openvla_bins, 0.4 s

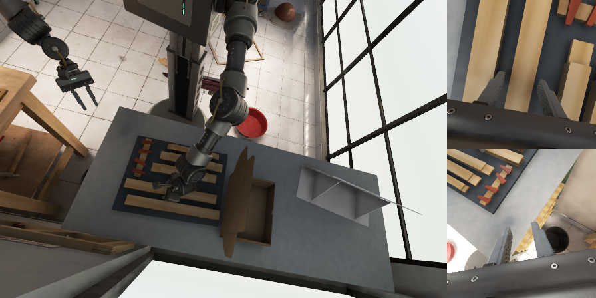R -533 -176 813, 19 81 55, -80 45 -38, 33. L -246 178 884, -56 27 79, 15 -90 41, 55. Base. Camera 1803, 21 -38 -90

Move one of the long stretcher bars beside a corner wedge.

128 128 128 128 128 128 76 126 129 133 128 128 128 127 128 128 128
